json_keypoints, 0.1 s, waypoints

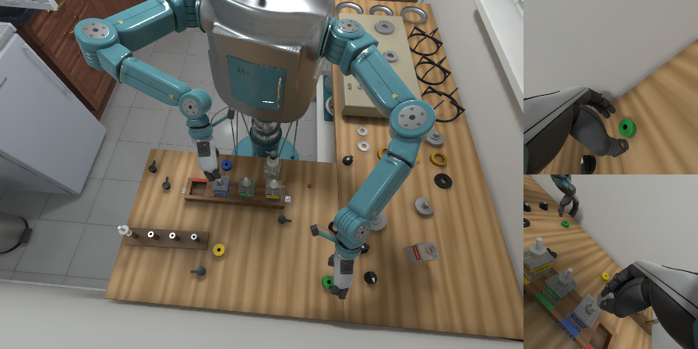R 473 -9 182, -2 5 -100, 93 37 0, 0, tips 15 38 124, 24 56 125, 7 50 125. L 629 420 75, 0 0 -100, -93 -37 0, 54, tips 15 -13 124, 24 -81 126, 7 -81 125. Base. Camera 750 233 893, -40 -14 -90, -33 94 1
{"right": {"points": [475.7, -14.6, 301.4, 463.6, -12.3, 181.6, 482.1, -4.8, 181.6], "thumb": [15.0, 38.0, 124.3], "index": [23.8, 56.3, 125.5], "middle": [6.5, 49.7, 125.2]}, "left": {"points": [628.7, 420.0, 195.0, 594.8, 406.3, 74.9, 663.3, 433.8, 75.1], "thumb": [15.0, -12.6, 124.1], "index": [23.8, -81.3, 125.6], "middle": [6.8, -81.5, 125.2]}, "base": [0.0, 0.0, 0.000]}

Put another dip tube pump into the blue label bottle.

{"right": {"points": [475.3, -14.3, 270.3, 463.4, -11.8, 150.5, 481.9, -4.3, 150.5], "thumb": [15.8, 42.2, 123.1], "index": [22.8, 52.7, 124.3], "middle": [6.5, 48.7, 125.6]}, "left": {"points": [629.0, 420.4, 195.1, 594.7, 406.2, 75.1, 663.2, 434.1, 75.0], "thumb": [15.1, -12.7, 124.1], "index": [23.7, -81.2, 125.6], "middle": [6.7, -81.5, 125.2]}, "base": [-0.1, -0.4, 0.000]}
